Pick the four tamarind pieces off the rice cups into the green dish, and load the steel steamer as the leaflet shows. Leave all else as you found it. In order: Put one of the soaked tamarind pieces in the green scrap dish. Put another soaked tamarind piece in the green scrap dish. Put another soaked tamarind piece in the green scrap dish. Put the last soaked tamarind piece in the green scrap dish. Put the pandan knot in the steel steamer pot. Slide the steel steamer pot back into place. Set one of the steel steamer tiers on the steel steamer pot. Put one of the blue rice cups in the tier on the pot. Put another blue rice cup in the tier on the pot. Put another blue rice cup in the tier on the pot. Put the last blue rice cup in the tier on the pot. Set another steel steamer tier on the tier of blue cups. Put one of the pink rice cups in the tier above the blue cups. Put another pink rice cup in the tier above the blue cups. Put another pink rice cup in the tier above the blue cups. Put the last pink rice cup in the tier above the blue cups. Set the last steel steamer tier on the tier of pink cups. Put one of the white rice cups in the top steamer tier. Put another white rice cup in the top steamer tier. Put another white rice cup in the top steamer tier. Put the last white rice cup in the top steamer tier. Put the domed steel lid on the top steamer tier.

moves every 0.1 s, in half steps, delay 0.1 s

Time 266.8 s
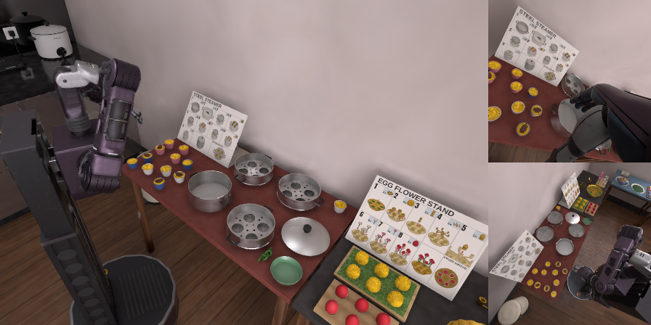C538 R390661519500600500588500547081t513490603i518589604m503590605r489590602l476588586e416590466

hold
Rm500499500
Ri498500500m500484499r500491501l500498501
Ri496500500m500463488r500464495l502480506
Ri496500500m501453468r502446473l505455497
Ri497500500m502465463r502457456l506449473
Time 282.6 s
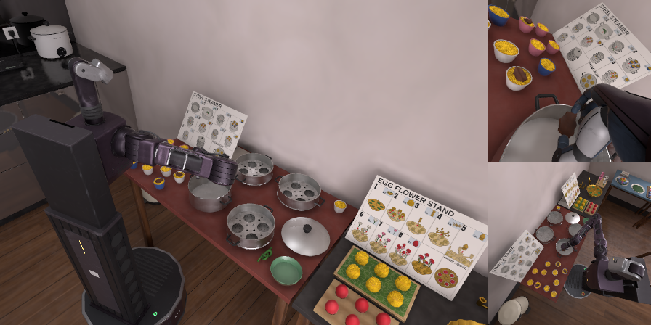C538 R462729521499600501511499599023t513514591i513563591m505537558r491535551l482534546e490660446

R579492423499538499500e450470406
R578492422500538500500e446468417
R577492424499538501500e448466429
R577492424499538499500
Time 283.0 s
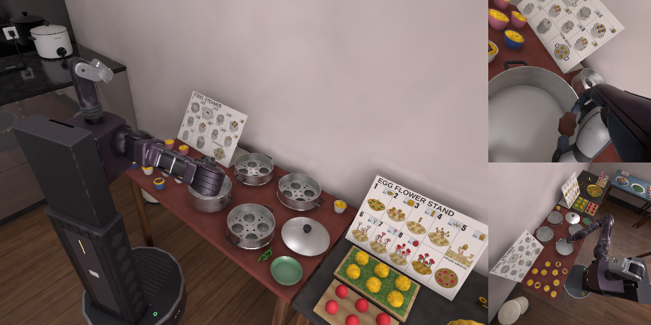C538 R479727505499600501538500593023t513514591i513563591m505537558r491535551l482534546e480653426

R577494424499538499500
R575494422499538499500
R575494422499536499500
R576494418499538499500
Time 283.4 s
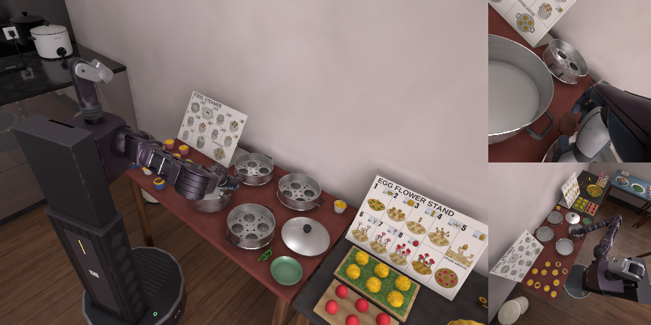C538 R496726488500600500562500578023t513514591i513563591m505537558r491535551l482534546e471646415

R573496418500538500500
R572498420500538500500e478490483
R573498418499538499500
R572498417499538499500
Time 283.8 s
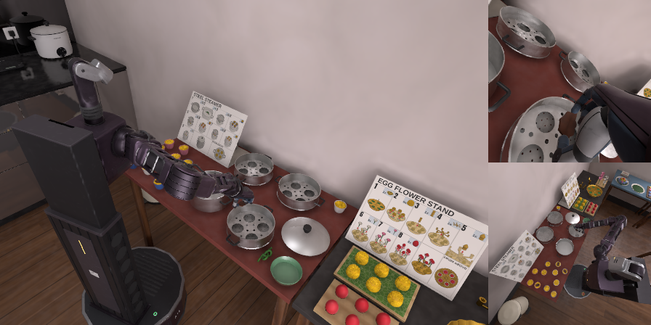C538 R512725471499600501581500558023t513514591i513563591m505537558r491535551l482534546e465642411

R569500417499538499500
R568502418499538499500
R568504416499538499500
R568506416499536499500
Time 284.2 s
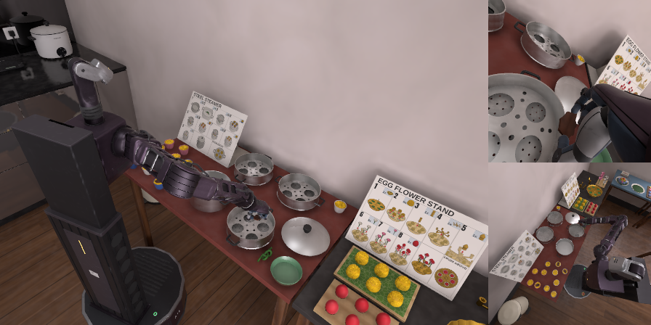C538 R527726452499600500594501534023t513514591i513563591m505537558r491535551l482534546e464640411

R568510416499538499500
R566516414499538499500
R562524416499538499500
R555536420497536500500e538538529
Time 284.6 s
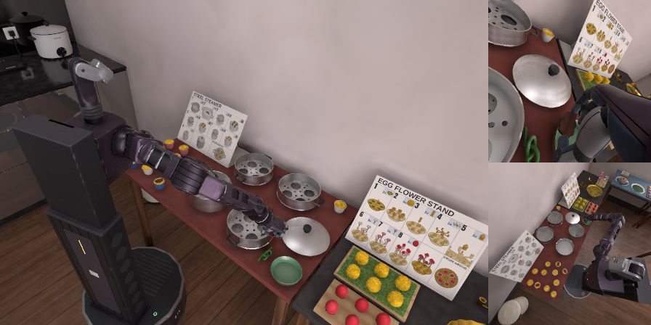C538 R541729434500600501600500507023t513514591i513563591m505537558r491535551l482534546e469640415

R547546432497534500500
R533550454499528499500
R520550475499522499500
R507532493499514499500
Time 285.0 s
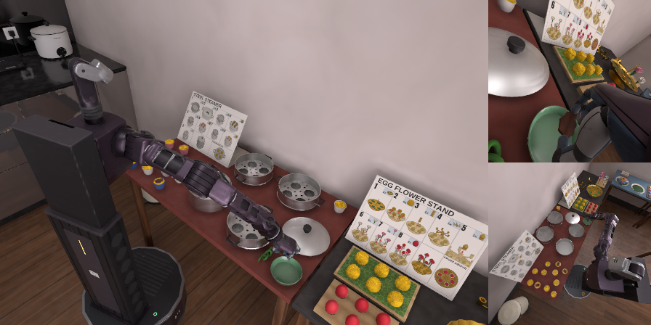C538 R550739421499600501599501485023t513514591i513563591m505537558r491535551l482534546e476648421

hold
R497500503
hold
R497504503
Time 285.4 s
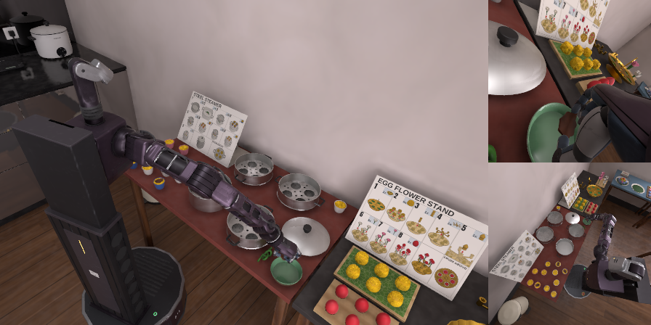C538 R551741420500600500598500480023t513514591i513563591m505537558r491535551l482534546e478652423

R503528503
R510550501e543534560
R513558504e551542584
R507556504
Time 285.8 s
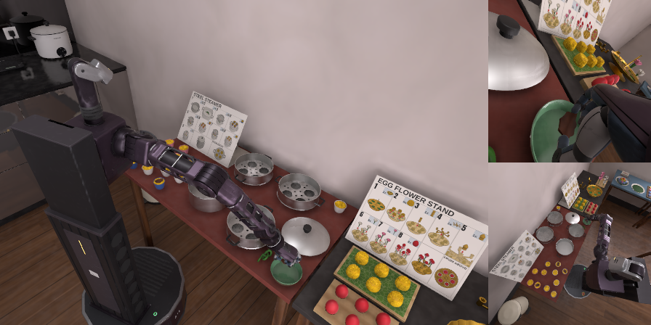C538 R553749420500600500598500480023t513514591i513563591m505537558r491535551l482534546e482655429

R502542504
R497528503
R496518502
R496512502
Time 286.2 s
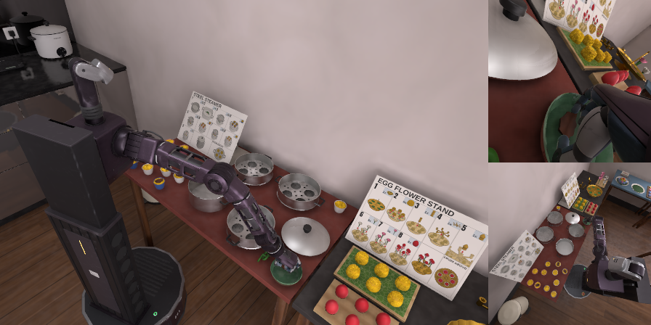C538 R553757420500600500598500480023t513514591i513563591m505537558r491535551l482534546e489664442

hold
hold
hold
hold
R496494502i500498500
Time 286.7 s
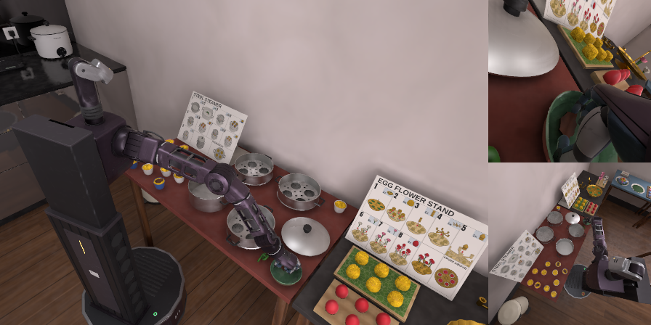C538 R554758420500600500598500480023t513514591i513563591m505537558r491535551l482534546e489666444

R496488502i500499500
R496470502500500500500t500499500i500501500
R495452503500498500500t499497500i500503499
R484452512500490500500t499495500i500504499
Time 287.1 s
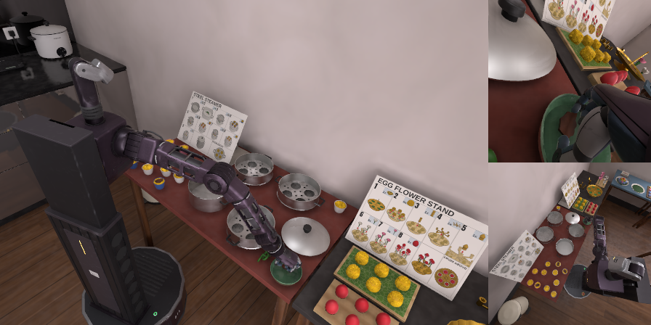C538 R554756420499600500598500480024t513514591i513564592m505537558r491535551l482534546e488663441

R474462523500482500500t499496500
R468468530500478500500t500498500m500500502r500500502l500500501
R458468541501472499500m500500503e443486422
R449466551503464500500m500500504l500500501e527418554
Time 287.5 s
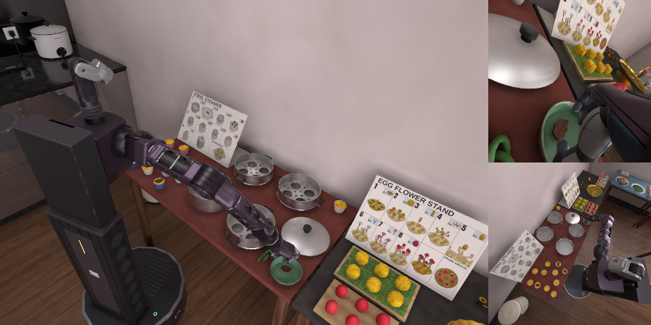C538 R549746424500600499600500493030t512510591i513568591m505537559r491535552l482534547e480655426

R442468558501460501500r500500502l500500501e549400587
R432484570499458499500l500500501e544412585
R421486579497454495500r500500502l500500501
R420470571494454495500l501500501
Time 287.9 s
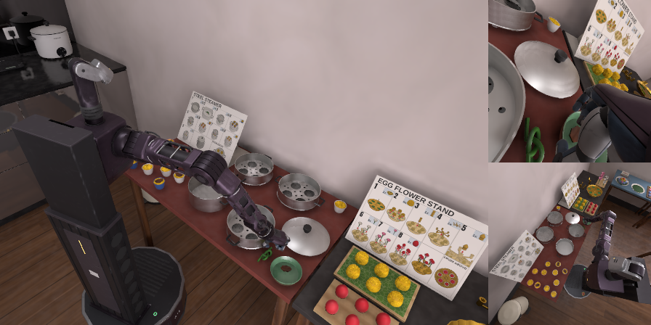C538 R540741435498600501598502518030t512510591i513568591m505537562r492534554l481534548e481643429

R431476565499458499500
R440480561501460501500r500499501
R440482561503462503500l500500501
R440484561501462501500
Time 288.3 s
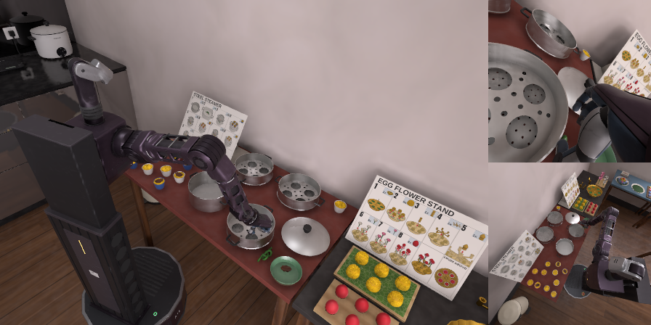C538 R527736446500600499590500545030t512510591i513568591m505537562r492534555l482534549e480632432

R438484563501460501500l500499501
R438486563501462501500
R440486561501462501500e491488495
R440486561501462501500e491490495
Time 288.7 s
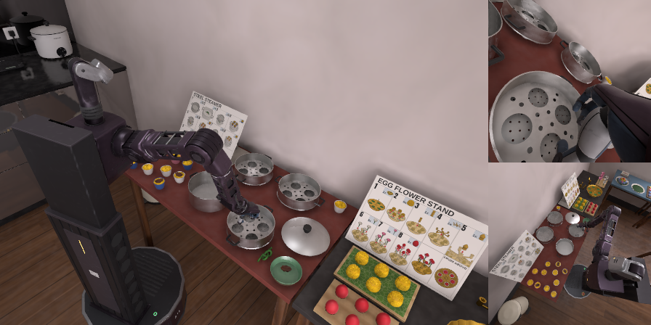C538 R514732460500600500571500570030t512510591i513568591m505537562r492533556l482533550e478626432

R440488561501462501500
R440490561500462503500
R440490561499462501500
R438490563500460500500
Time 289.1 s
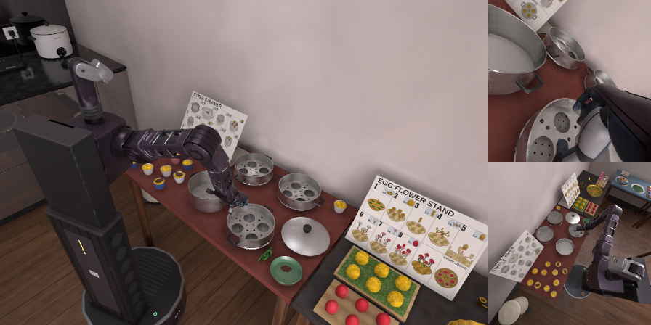C538 R501729472500600500549501587030t512510591i513568591m505537562r492533556l482533550e477624433

R438490563501462501500
R440490561501462501500
R440492564501462501500
R441494563500462500500
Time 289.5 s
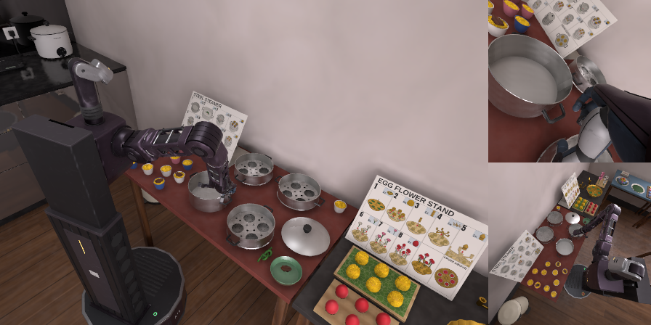C538 R489727485500600500522500597030t512510591i513568591m505537562r492533556l482533550e478623436

R440494561500462500500
R438494563501462501500
R438496563501462501500
R440496561500462500500
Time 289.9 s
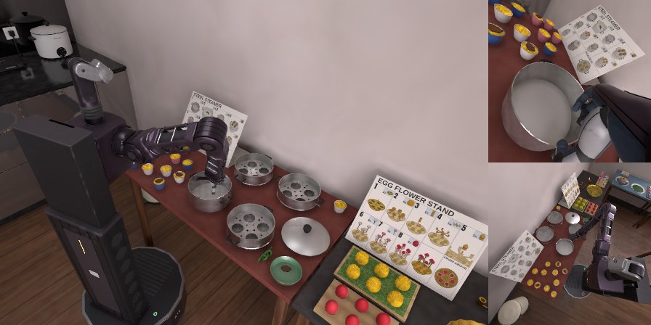C538 R477726497500600500494500600030t512510591i513568591m505537562r492533556l482533550e482623443

R438496563500462500500
R440496564500462500500
R438498563501462501500
R440498561501462501500
